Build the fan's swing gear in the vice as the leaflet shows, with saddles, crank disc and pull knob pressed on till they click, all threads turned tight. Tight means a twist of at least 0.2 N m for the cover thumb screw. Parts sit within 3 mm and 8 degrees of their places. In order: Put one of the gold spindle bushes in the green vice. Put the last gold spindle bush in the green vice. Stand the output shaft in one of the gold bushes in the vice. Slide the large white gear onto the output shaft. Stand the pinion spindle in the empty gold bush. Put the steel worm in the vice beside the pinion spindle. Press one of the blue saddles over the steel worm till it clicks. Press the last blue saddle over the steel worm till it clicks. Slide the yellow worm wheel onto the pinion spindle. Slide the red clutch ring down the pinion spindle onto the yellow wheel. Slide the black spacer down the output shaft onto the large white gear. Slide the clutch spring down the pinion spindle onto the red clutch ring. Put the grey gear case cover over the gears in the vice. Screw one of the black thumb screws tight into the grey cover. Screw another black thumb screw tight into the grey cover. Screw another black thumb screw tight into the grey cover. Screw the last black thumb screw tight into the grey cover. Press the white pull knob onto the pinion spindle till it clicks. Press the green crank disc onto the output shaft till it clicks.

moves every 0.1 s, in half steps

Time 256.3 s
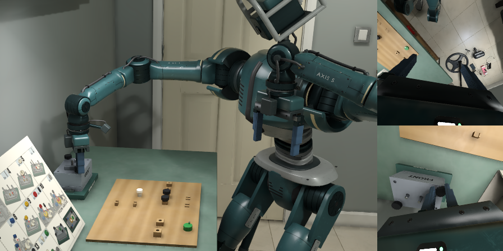C517 R416644588500600500536500407023e457572649 L554590508500600499559499419110e617558475

R501500494500594500500
R499500493498618501500
R499500493500624503494e499494493 Le498500501
R498500494500624503500
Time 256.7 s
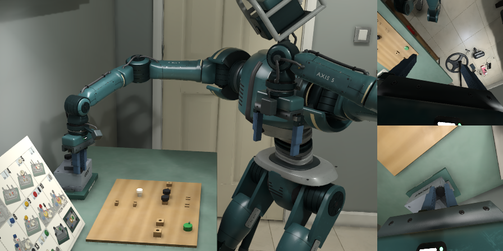C517 R416644587500600500451500413022e457571648 L554590508500600499559499420110e617558475

R496500495498624501500
R495500497498624501500e500496490
R495500497498624501500
R493500498500624503500
